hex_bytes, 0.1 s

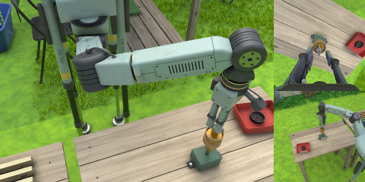R 232 580 440, 1 100 0, 72 0 69, 38. Base. Camera 808, 0 72 69, 100 0 0

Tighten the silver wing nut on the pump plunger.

7FC7FE85480B80C804C66800800800
